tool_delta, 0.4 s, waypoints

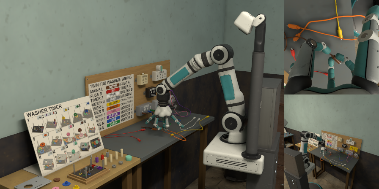R 127 673 2016, 2 100 7, -28 7 -96, 21, tips 0 -18 133, 110 -36 132, 12 15 134, -12 15 134, -113 -37 129. Base. Camera 721, 0 22 97, 100 0 0

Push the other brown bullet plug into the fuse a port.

R499498492500499502485t500500500i504499496m494499497r507499497l500500500 B500500500
